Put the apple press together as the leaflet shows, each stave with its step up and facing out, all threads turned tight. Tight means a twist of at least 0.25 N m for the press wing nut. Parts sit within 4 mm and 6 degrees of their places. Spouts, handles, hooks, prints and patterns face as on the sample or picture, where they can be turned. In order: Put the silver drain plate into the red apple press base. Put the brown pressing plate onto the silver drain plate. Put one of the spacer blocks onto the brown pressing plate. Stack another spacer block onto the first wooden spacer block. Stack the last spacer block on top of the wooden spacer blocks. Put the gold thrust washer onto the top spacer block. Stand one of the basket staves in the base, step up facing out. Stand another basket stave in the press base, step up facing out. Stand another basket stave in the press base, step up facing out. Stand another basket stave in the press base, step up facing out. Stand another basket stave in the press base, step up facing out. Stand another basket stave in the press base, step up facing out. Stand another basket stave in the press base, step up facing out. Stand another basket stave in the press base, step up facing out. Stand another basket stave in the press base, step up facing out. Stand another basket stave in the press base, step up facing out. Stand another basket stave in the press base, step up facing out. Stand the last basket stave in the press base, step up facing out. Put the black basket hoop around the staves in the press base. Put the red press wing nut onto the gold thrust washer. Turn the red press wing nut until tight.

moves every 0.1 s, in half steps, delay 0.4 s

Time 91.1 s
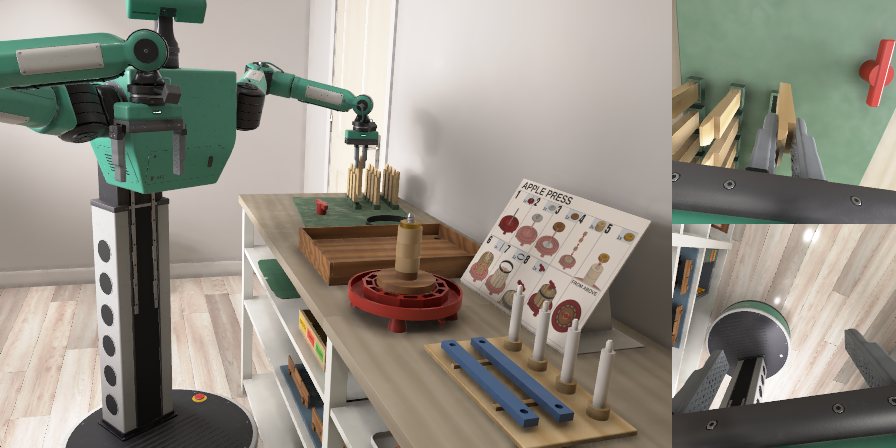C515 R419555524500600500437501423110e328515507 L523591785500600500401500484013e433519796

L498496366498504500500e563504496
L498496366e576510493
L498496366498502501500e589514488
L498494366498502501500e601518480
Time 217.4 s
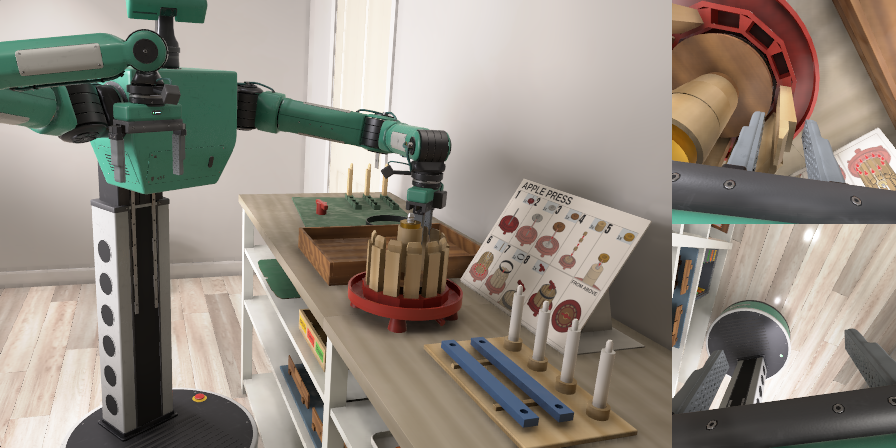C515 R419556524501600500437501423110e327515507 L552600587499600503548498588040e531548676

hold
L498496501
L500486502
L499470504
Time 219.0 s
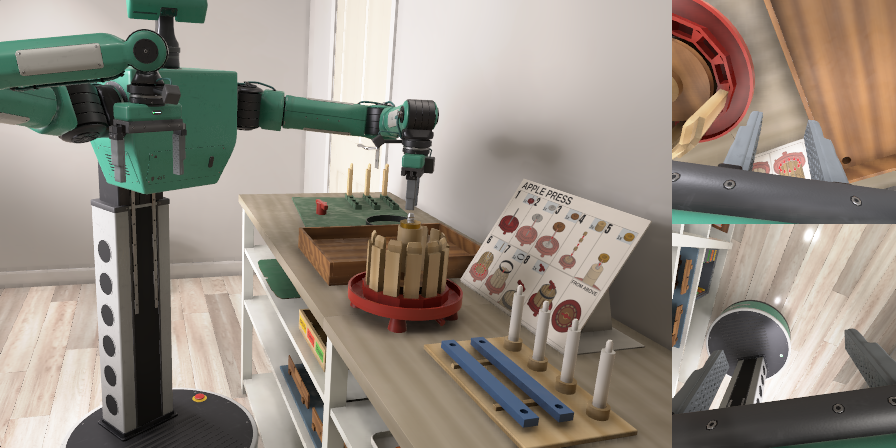C515 R419555524501600501437501423110e327515507 L548585616499600502523499597040e534543703

L480504639500464502500
L478504639501466502500
L478502639502466500500
L478502637500464500500
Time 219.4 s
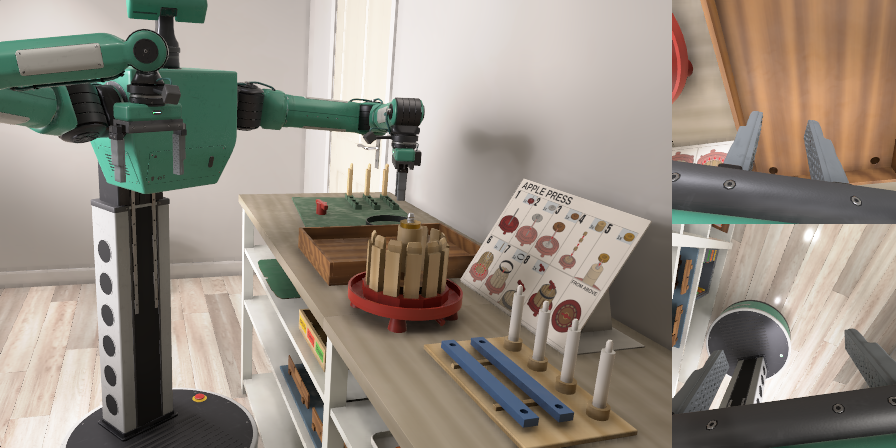C515 R419555524501600501437501423110e328515507 L544586645500600501498499600040e528543732

L478502637500464500500
L478502637500466500500
L478502637500466500500e390466585
L478502637500464500500e387472572
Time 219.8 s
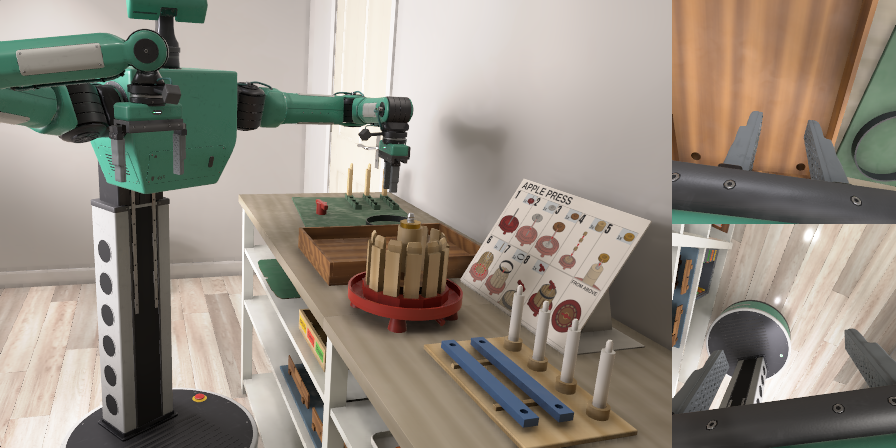C515 R419555524500600500437501423110e328515507 L540587674499600501473499596040e513539759

L480504637500464500500
L478504637502466500500
L479502635502466500500
L479502635500466500500
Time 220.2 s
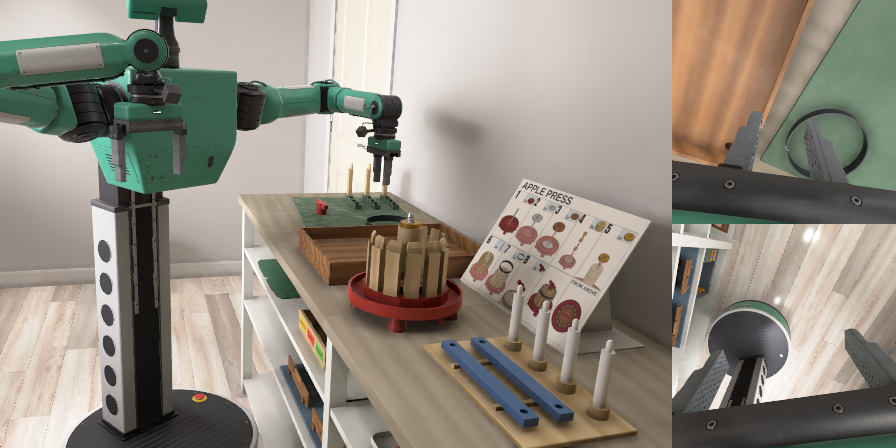C515 R419555524500600500437501423110e328515507 L536588703499600500449500586040e490532780

L480502637500466500500e400486524
L478502637500466500500
L478502637500466500500
L478502637502464500500e427488505
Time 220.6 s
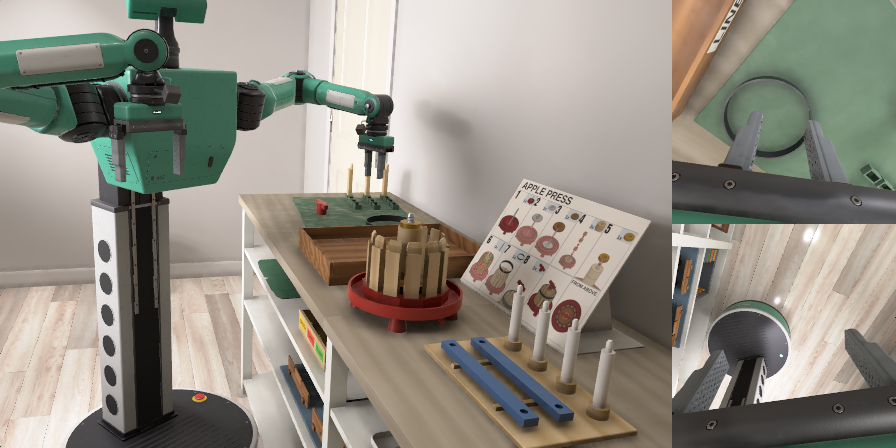C515 R419555524500600500437501423110e328515507 L532588731499600500429499570040e466525792

L481502635502464500500e437498504
L481502635500466500500
L480502637500466498500
L478504637502466499500e463502500
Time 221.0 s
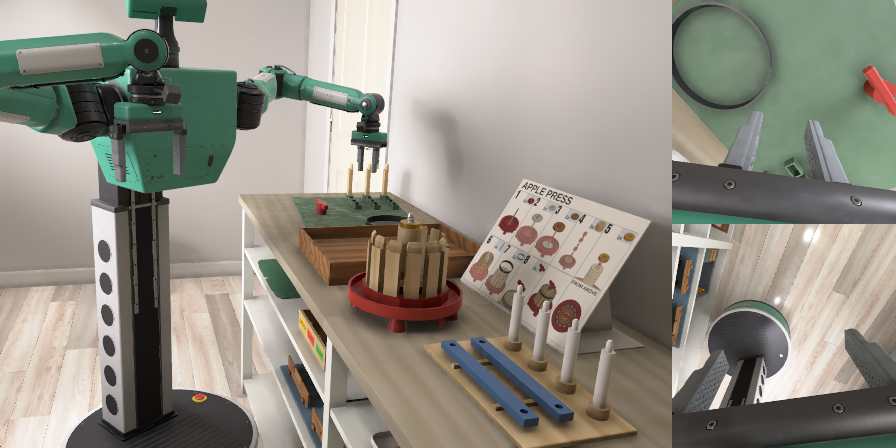C515 R419555524500600500437501423110e328515507 L527589760499600499414499550040e445522796

L478502637502466500500
L478502637502464500500
L478502637502464500500
L479502635500466500500e508512502
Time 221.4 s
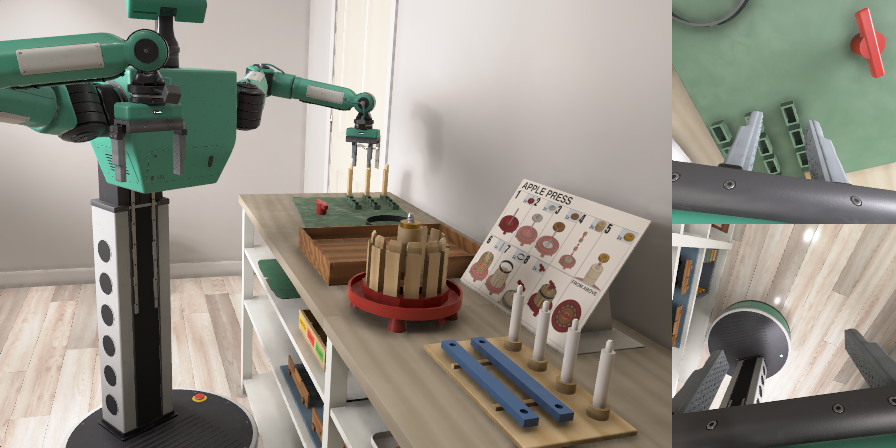C515 R419555524500600500437501423110e328515507 L524590789500600499404500527040e433521797

L482502623500470500500e516516502
L486502605502474499500e520514503
L489500573502480499500e518508502
L494498544502488500500e516506502
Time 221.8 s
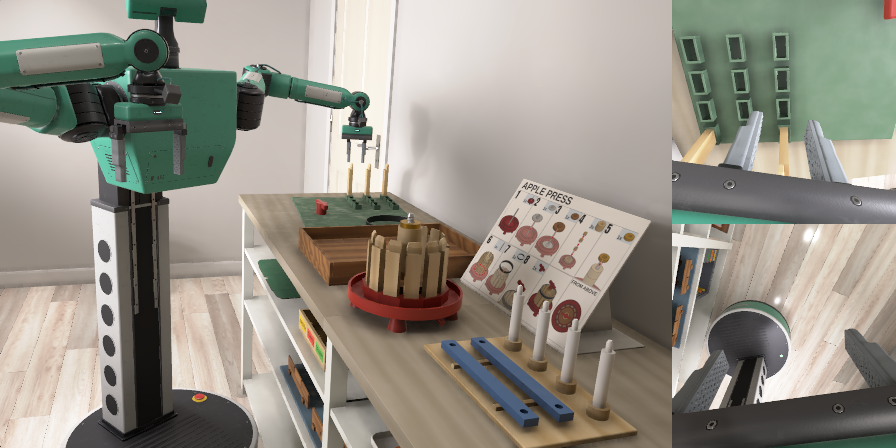C515 R419555524500600500437501423110e328515507 L519591821499600499400499498040e431523797

L498500518e508506500
L499498506e502498499
hold
hold
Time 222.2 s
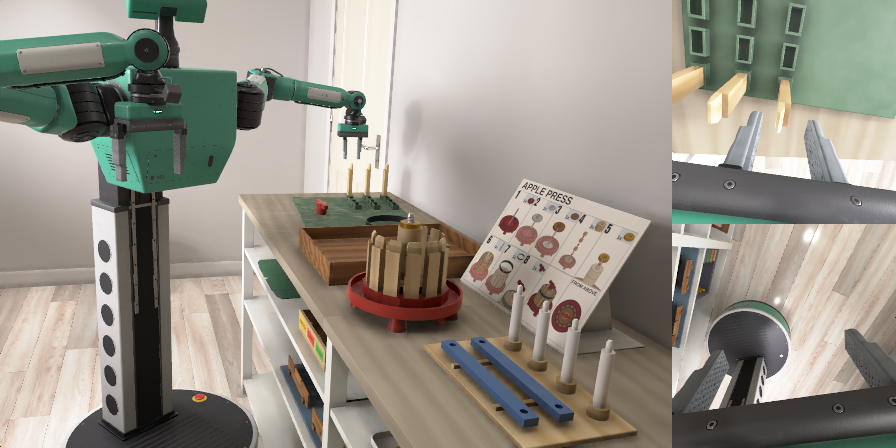C515 R419555524500600500437501423110e328515507 L517591838500600499401500484040e434525797

hold
hold
L497498497
L495498497
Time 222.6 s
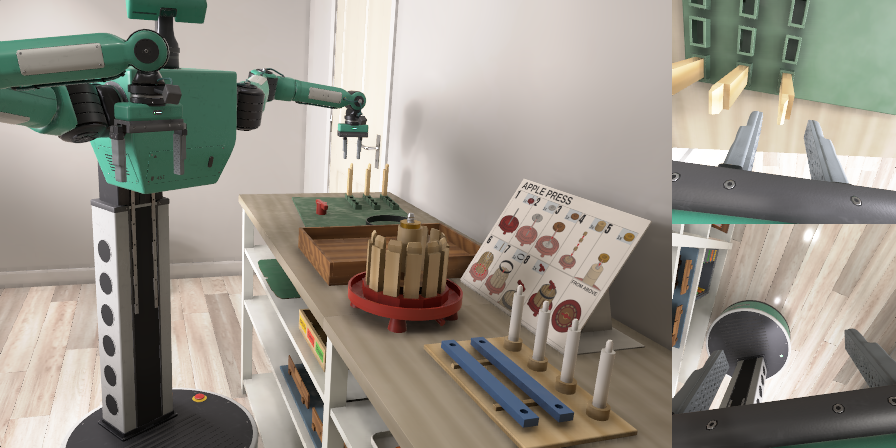C515 R419555524500600500437501423110e328515507 L517591839499600500401499483040e435525797

hold
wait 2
L498508500500500498500
L499520498
L496538499
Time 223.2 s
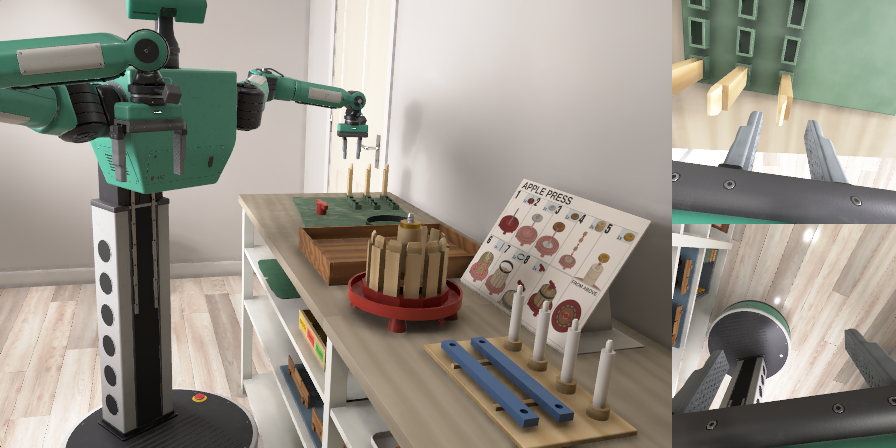C515 R419555524500600500437501423110e328515507 L516591839499600500401499483040e434525797

L496550499
L498550500
L498540500
L498526500e500516500
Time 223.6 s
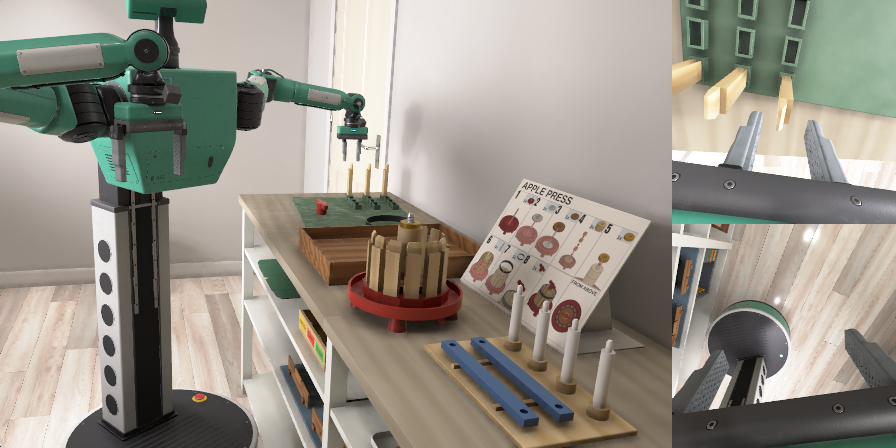C515 R419555524500600500437501423110e328515507 L516594838500600500401500483040e434526797

L498516500e498514500
L498506500
hold
hold
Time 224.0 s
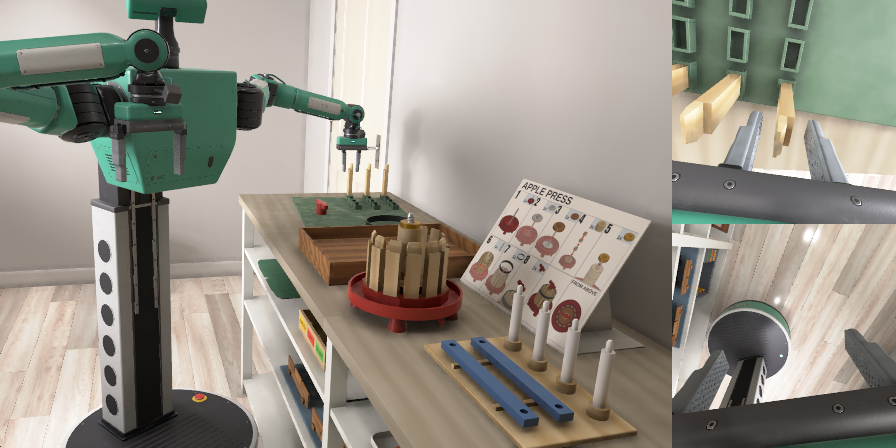C515 R419555524500600500437501423110e328515507 L516604838500600500401500483040e435529797

L498498500500500500460
hold
hold
hold
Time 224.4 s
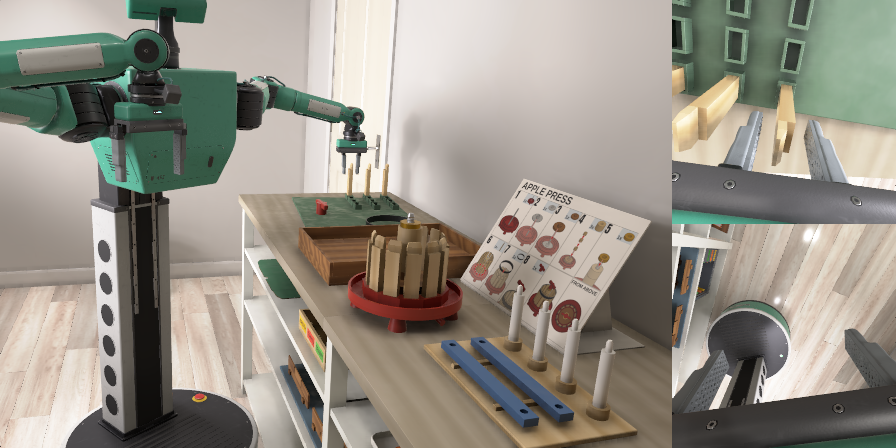C515 R419555524500600500437501423110e328515507 L516606838500600500401500483040e435531798

hold
hold
L498482500
L498464500
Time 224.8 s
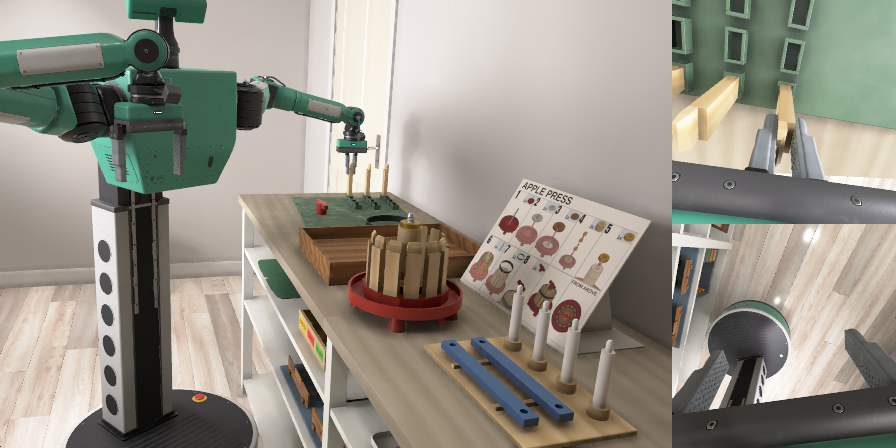C515 R419555524500600500437501423110e328515507 L516606838500600500401500483013e435531798

L498442491
L499430477500504498500
L502438449500510498500e474472496
L505460419500516500500e474484498
L509480389498522500500
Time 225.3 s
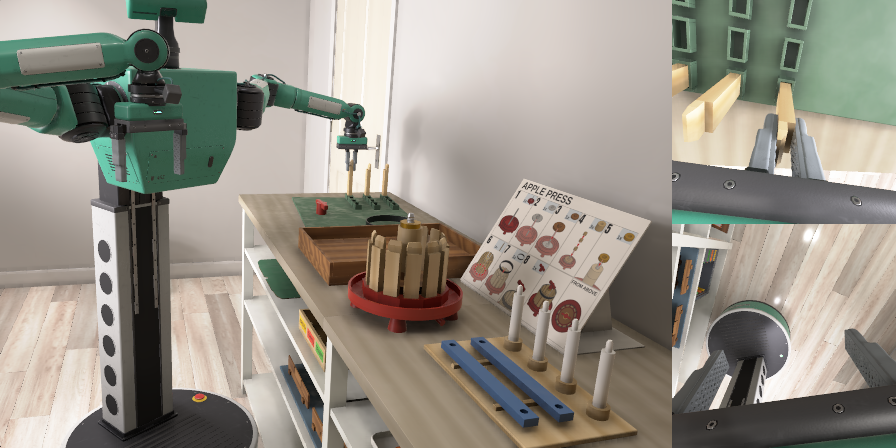C515 R419555524500600500437500423110e328515507 L516601838500600500401500483013e435529797

L511490373498526500500
L511496365498526501500
L512496361500526502500e502492499
L512496361498528500500e508498500
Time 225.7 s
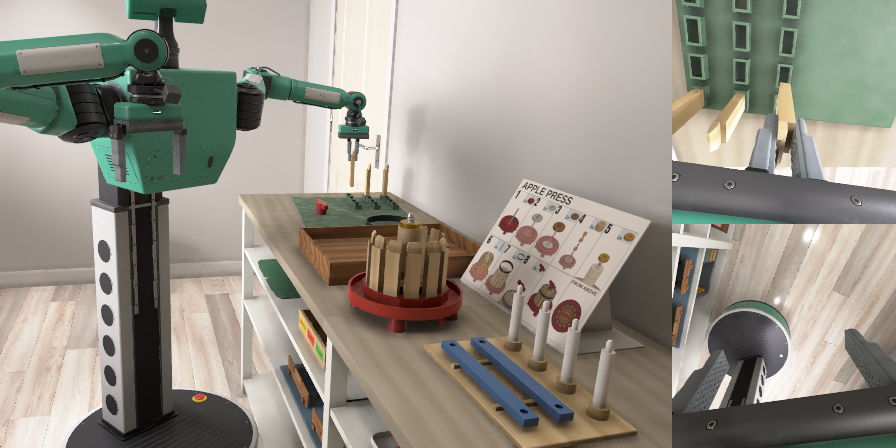C515 R419555524500600500437501423110e328515507 L518590822501600501400501494013e429523797

L511496363498528500500e520500501
L511494363498528500500e531498501
L514496362498528500500e545498500
L514496362498526500500e558504499
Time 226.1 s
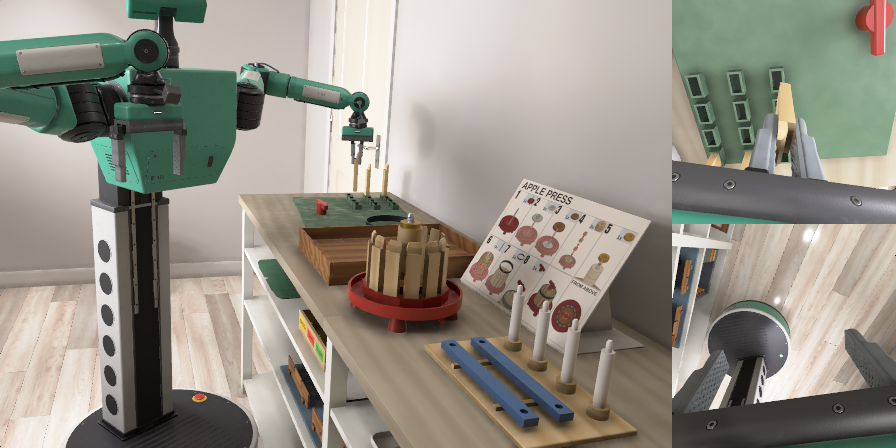C515 R419556524500600500437501423110e328515507 L521590794500600501401500514013e429521796

L511496363500526502500e570508498
L511496363500528500500e577510495
L511496363498528500500e589512490
L511496365498526500500e598518484
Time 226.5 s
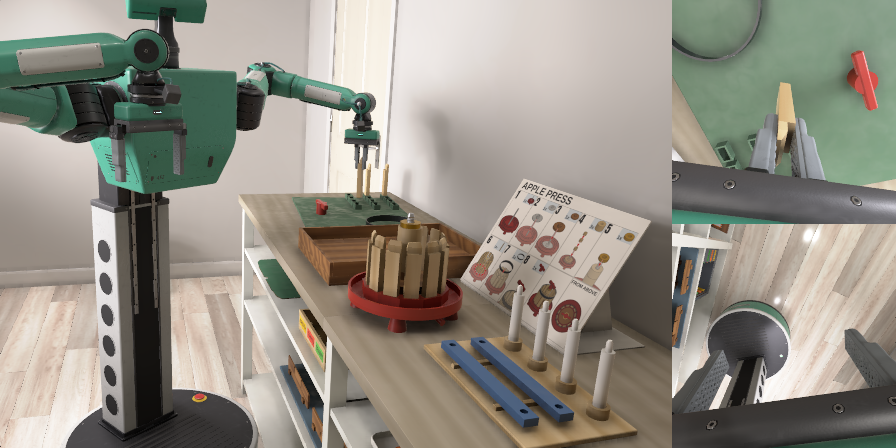C515 R419555524500600500437501423110e328515507 L523590768500600500405500531013e435520796

L513494365498526500500e608524478
L513494363500528500500
L513494363500528500500
L511496365500526502500
